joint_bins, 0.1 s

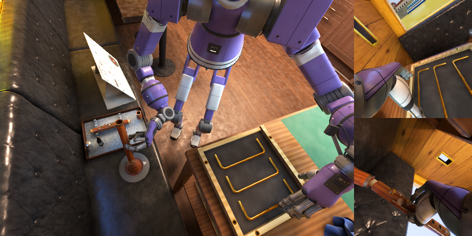R joints 33 28 -57 86 -88 -77 40, 461 -228 255, 56 -83 0, 80 54 26, 23, tips 16 27 124, 24 66 126, 7 65 125, -10 43 56. L joints 49 56 0 108 70 -82 -11, 501 340 447, -1 1 -100, -88 48 1, 96, tips 15 12 123, 21 -106 124, 4 -106 125, -13 -107 122. Torso joints 369. Base. Camera 679 -9 936, -51 -7 -86, -29 95 9

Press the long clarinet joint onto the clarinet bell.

128 128 128 130 130 130 124 24 128 128 128 128 128 128 128 128 128 128 128 128 128 128 128 128 128 128 128 255 128 128 128 128 128 128 128 128 128 128 128 128 128 128 128 128
